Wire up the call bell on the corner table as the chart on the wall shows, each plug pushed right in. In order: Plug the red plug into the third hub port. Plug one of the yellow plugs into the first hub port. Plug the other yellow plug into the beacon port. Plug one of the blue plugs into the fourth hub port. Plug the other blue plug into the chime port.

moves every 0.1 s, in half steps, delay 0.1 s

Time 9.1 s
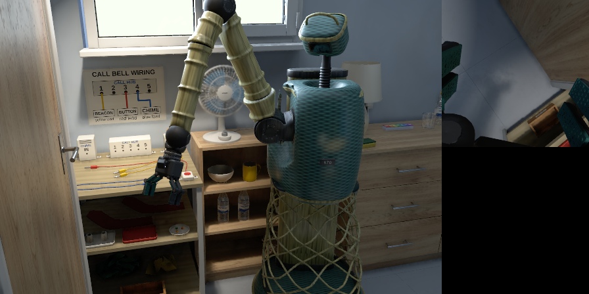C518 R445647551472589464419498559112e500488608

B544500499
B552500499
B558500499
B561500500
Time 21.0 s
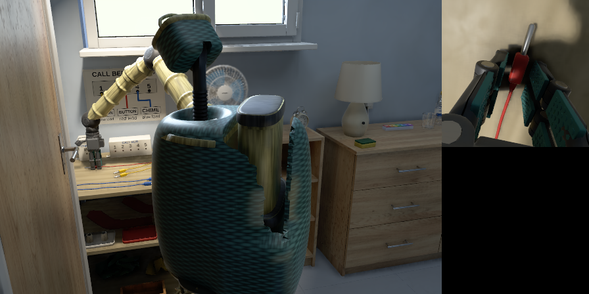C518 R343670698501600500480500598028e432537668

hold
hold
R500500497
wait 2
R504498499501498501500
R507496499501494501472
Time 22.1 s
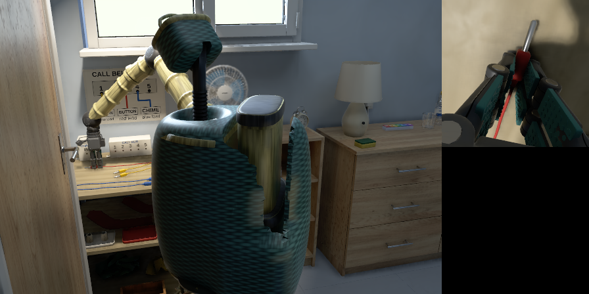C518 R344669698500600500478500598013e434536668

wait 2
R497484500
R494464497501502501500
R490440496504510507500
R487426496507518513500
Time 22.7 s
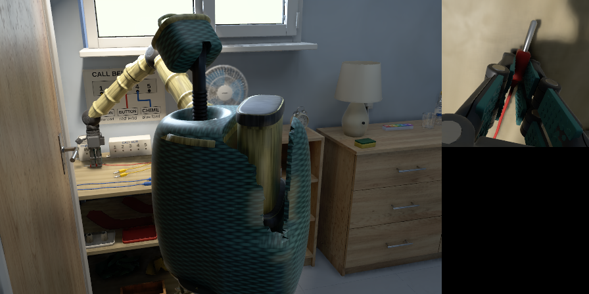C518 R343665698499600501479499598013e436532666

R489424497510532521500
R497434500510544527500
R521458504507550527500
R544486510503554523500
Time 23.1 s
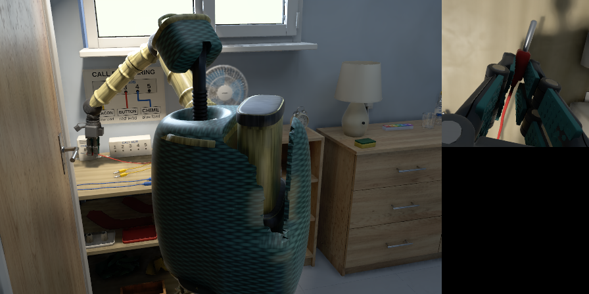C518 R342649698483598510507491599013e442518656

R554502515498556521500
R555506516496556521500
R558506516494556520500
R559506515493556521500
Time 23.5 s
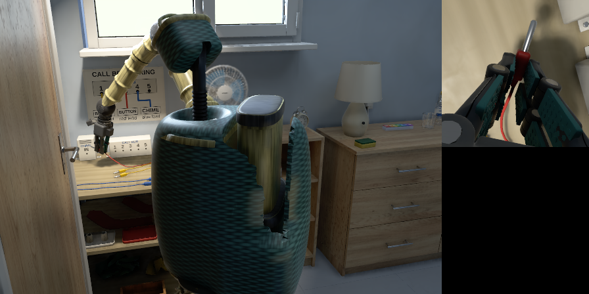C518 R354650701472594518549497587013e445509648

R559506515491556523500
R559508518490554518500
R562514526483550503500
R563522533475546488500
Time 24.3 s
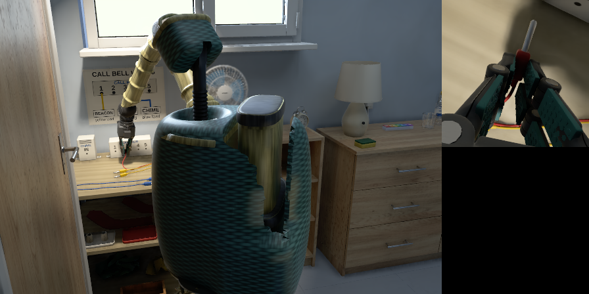C518 R380657713490599510595506531013e444512652

R514518537486510483500e477538528
R504514530490506490500e487532524
R500506514e494516514
R500500503e499504504
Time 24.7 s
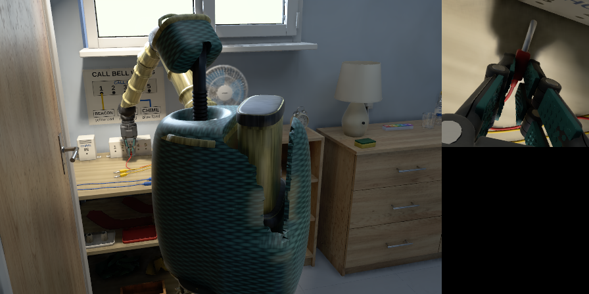C518 R383661720501600501597499523013e441519657

hold
hold
hold
R497498503501500501500
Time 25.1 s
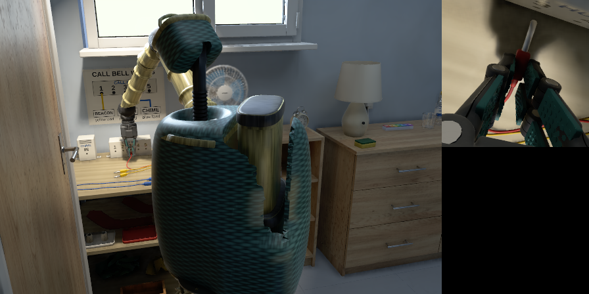C518 R383661720501600501597499523013e441519657

R496498504
R496498507
R496498510
R497498511
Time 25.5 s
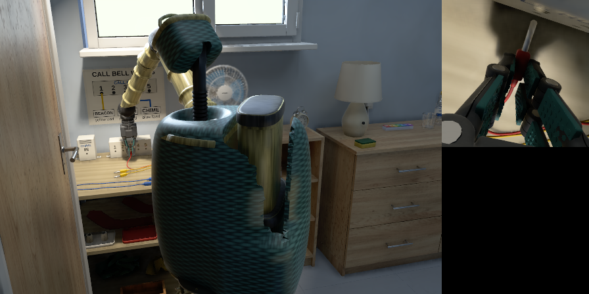C518 R382661722500600502597499523013e441519658

R498500510
R497500508
R496498510
R497500511
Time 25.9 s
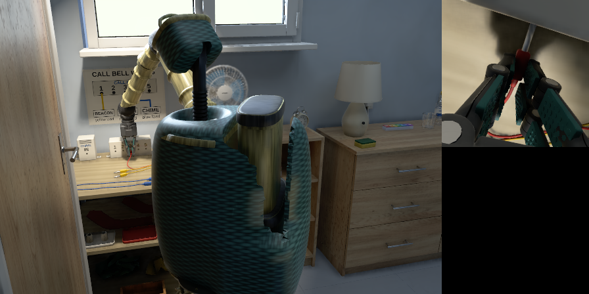C518 R381661724500600502597499523013e440521659

R497500511
R498500510
R497500511
R496500513
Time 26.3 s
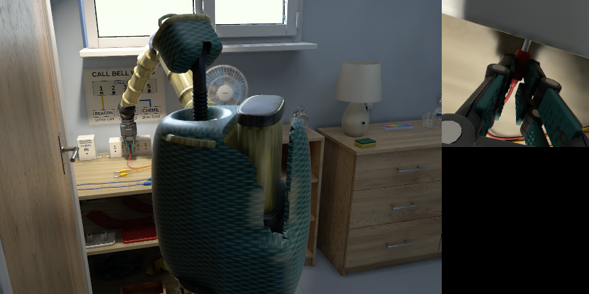C518 R381661726500600502597499523013e440522660

R496500513
R497500514501500501500
R494500517
R494500520
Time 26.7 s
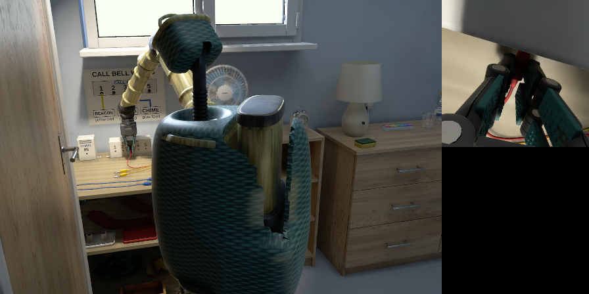C518 R380661728500600501597499523013e440523661

R494500517
R496500516
R496500516
R494500520
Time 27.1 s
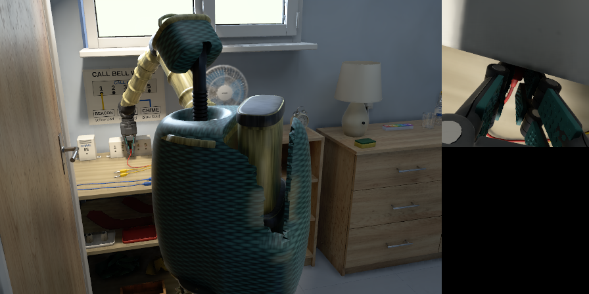C518 R380661730500600501597499523013e440524662

hold
R494500520
hold
hold
R499500507
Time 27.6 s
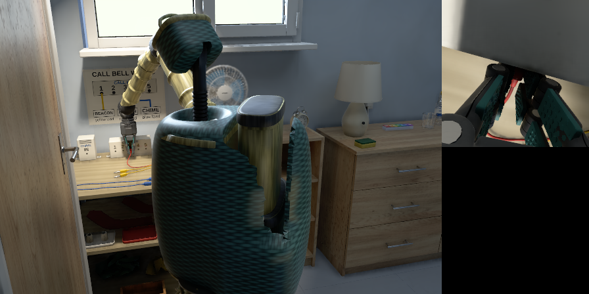C518 R380661730501600500597499523013e440525662

R500500497
R500500494
hold
R501498496
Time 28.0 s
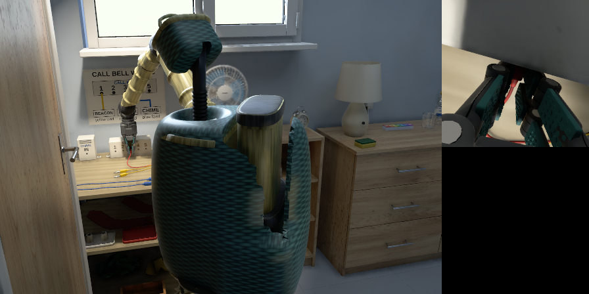C518 R380661730500600502597500523013e440523661

hold
R501498499
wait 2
R500498497
R500498497500500500514
hold
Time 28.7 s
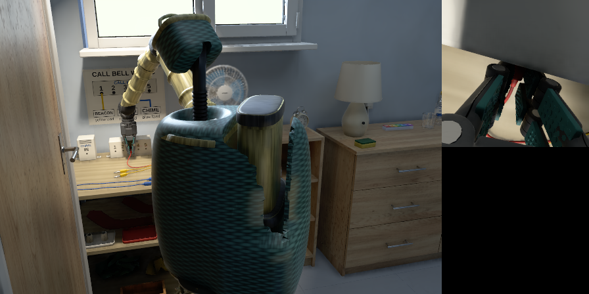C518 R380661730500600502597500523013e440523661

hold
hold
hold
R500486494
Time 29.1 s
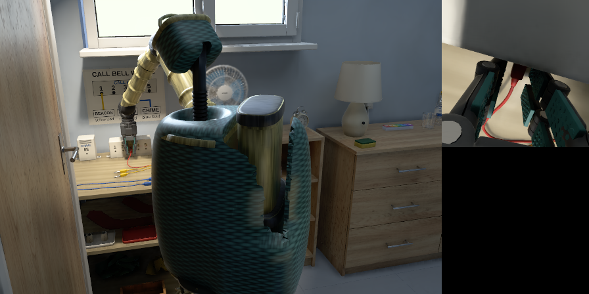C518 R380661730500600502597500523027e440523661

R502472487500498500500
R505454473501486504503
R509442460507474510505
R513442453514462514500
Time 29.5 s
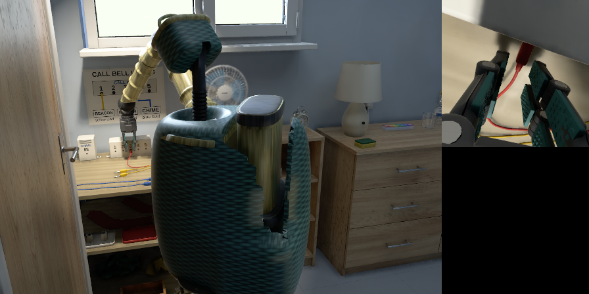C518 R381652725496600504594503533032e447515657

R510452451521454519503
R510460451527450519500
R509462452530448516503
R509460452531448514500
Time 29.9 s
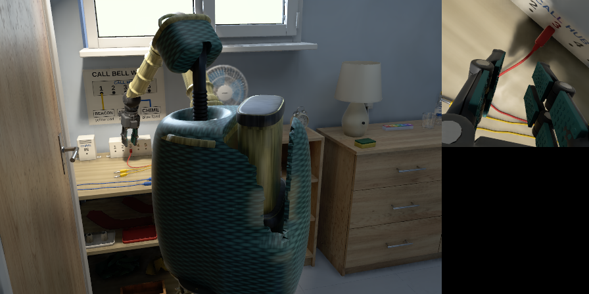C518 R383643714479596518575504566039e461503649

R510462451534450512504
R512470449532450507500
R512484446531448500506
R513502445527448493500
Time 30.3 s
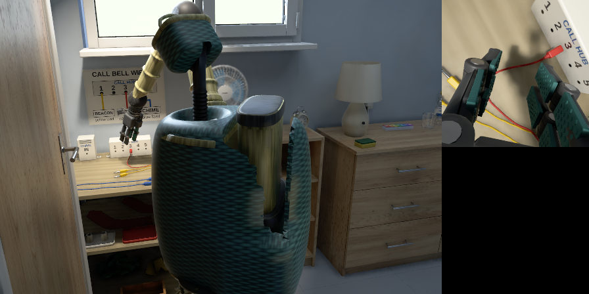C518 R385637703464588530544488589049e468494638

R510518445521446488506
R511526442520446483500
R512528444520446483505
R512526444520448483500
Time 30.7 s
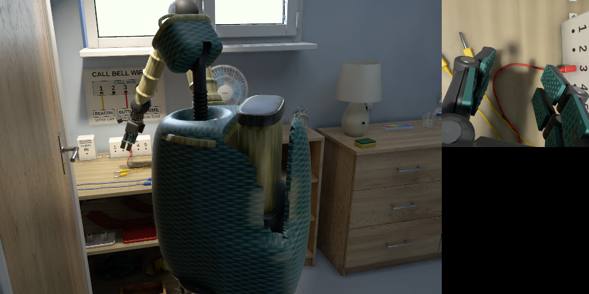C518 R387642691462588529503470595061e464492632

R513524448519452485500
R509520460513462487500
R506514472509474492500
R503508486504486496500
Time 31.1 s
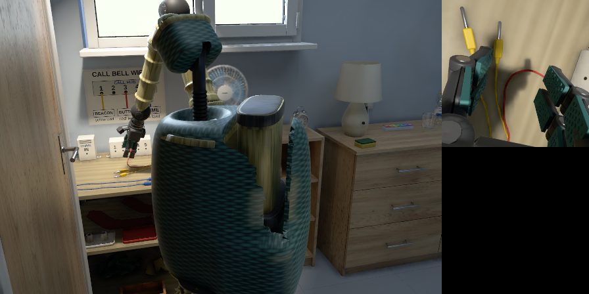C518 R389646682462588528472461588060e457491625

hold
hold
hold
hold
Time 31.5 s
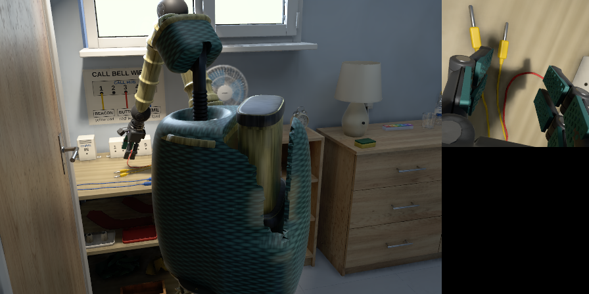C518 R389647681462588527470461587060e456491626

hold
hold
R501500501
hold
hold
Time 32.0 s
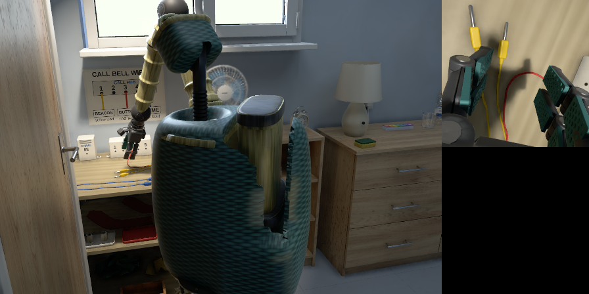C518 R389647681462588527470461587060e457491626

R499508501496498493496
R493520504492498486486
R490532510487496479500
R486540508483494472500e541560619
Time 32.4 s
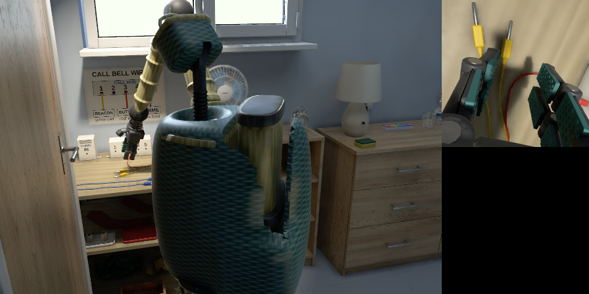C518 R388651682471593521465469588046e464496640

R483544508481494469489
R482550510476494464500
R483552508479494467495
R490548507485496479500
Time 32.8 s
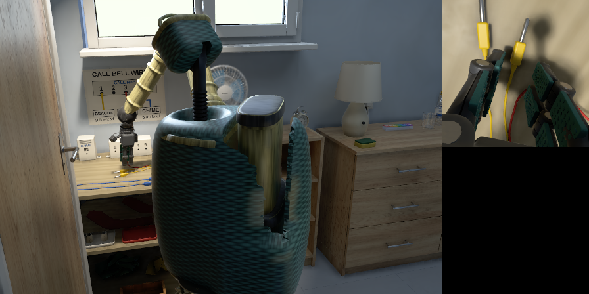C518 R385662685494600505456493590031e465513663

R496538501492498489500
R499528499497500494500
R499522499499500499494
R499512499
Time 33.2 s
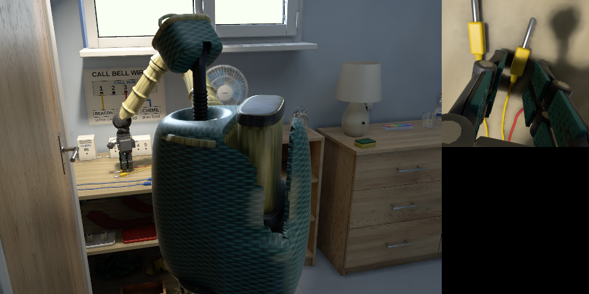C518 R384669685500600500455500590025e460520668

hold
hold
R500498497501500499475
hold
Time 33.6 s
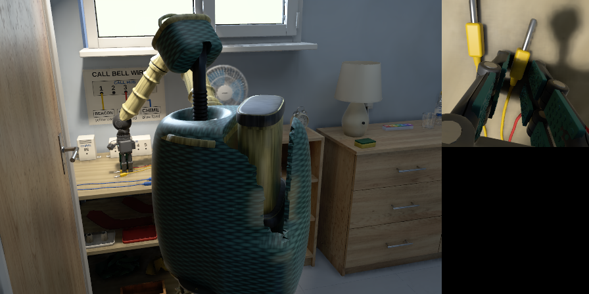C518 R384669685500600500455500590013e460520667

hold
hold
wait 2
R497484497501500501500
R494466497501502501500
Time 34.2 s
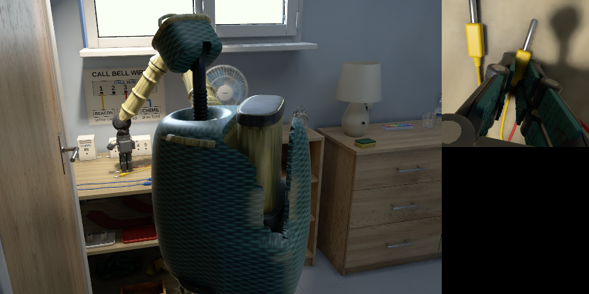C518 R384669685500600501455500590013e460519667

R490442493503508506500e527472482
R486426491504518510500
R479416493507532516500
R475420497508544520500
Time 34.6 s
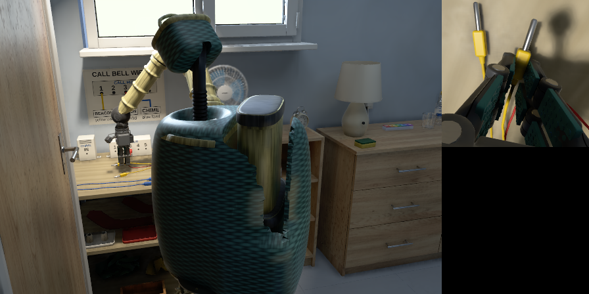C518 R381656684495600504465495593013e466510659

R477448505507552521500
R481480518503556523500
R481502529498558521500
R484510532497558520500
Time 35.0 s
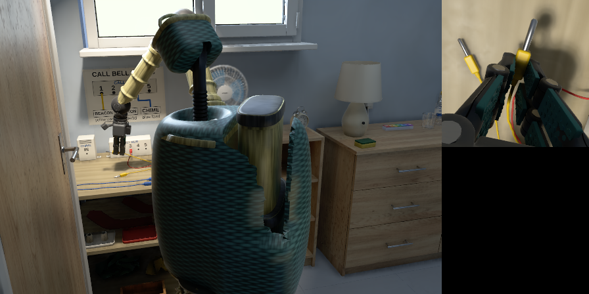C518 R377647687482598512506489599013e461502647

R483510528497556520500
R481508527497554523500
R481508530496554524500
R483510531493554524500
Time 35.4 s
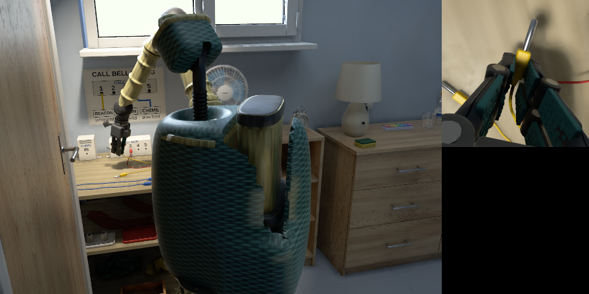C518 R373649693473594519548496588013e453501642

R483510531490556524500
R484512530487554521500
R483516531482550504500
R483524534473546487500
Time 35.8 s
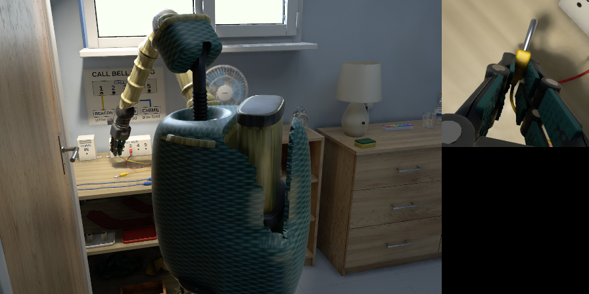C518 R369652700467592524579512561013e445505642

R480526534471542476500e438544513
R483526534473538470500e431552515
R485522534478528471500e438554516
R487520532482520479500
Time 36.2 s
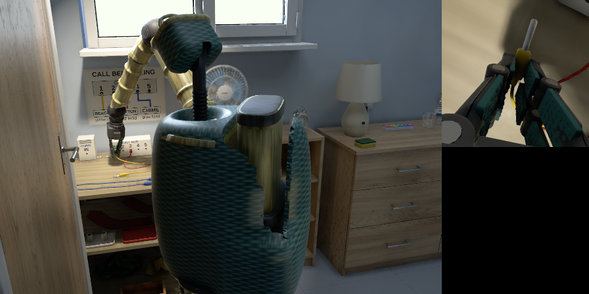C518 R365657708490599510595506531013e432515646

R490518532487512487500
R493514527490506493500
R497506514
hold
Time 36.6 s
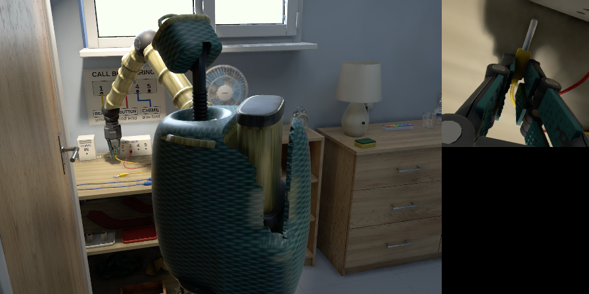C518 R363661715500600501597499523013e427523651

hold
hold
hold
hold
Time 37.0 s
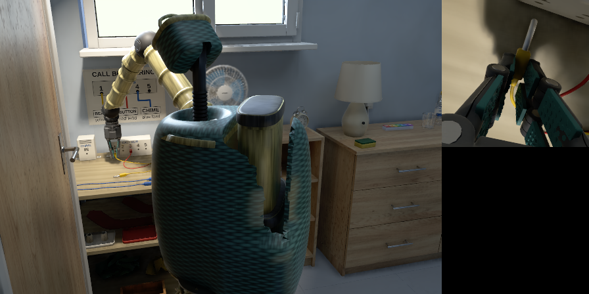C518 R363661715500600501597500524013e428523651

R500498500
hold
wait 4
R499498501
R496498504501502499500
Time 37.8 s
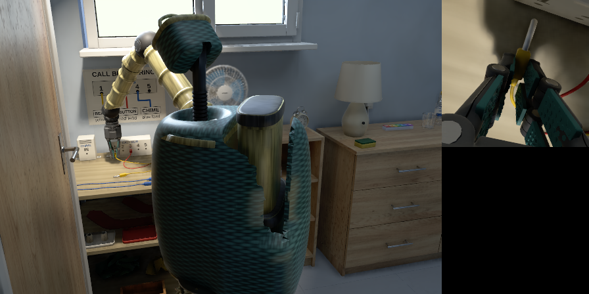C518 R363661715500600501597500524013e427523651

R496500507
R496500507
R497498508501500501500
R498498510
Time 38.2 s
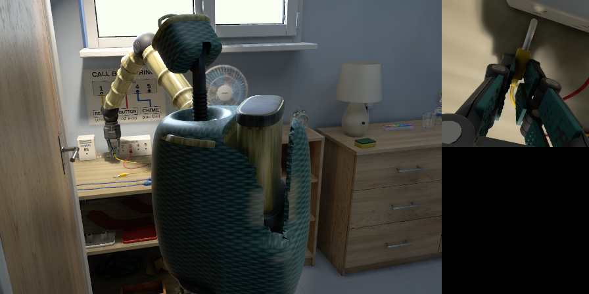C518 R362661717500600502597499523013e426524651

R498498510
R497498511
R497498511
R498498510
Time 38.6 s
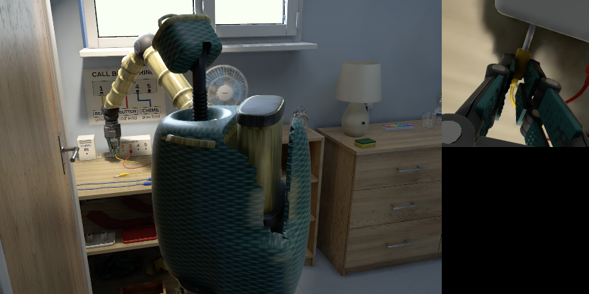C518 R362661720500600502597500523013e427525653

R497498508
R497498511
R498498513
R498500513
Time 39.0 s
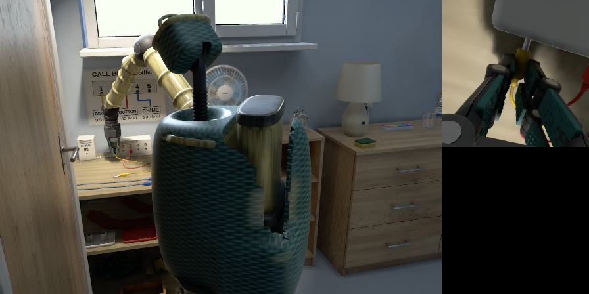C518 R361661722500600502597499523013e426527654

R498498513
R497498514
R497500517
R497500520
